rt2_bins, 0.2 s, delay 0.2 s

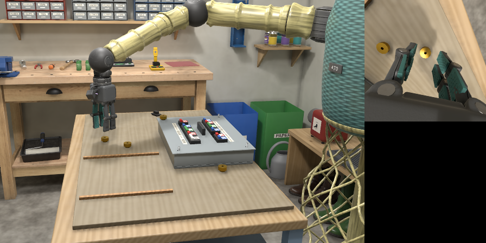R 895 -342 80, 0 1 -100, 53 -85 0, 44. Base. Camera 1054 1020 528, -30 -90 -31, -95 31 2

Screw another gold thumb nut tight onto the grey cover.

0 128 128 112 127 127 129 157 128 128 128
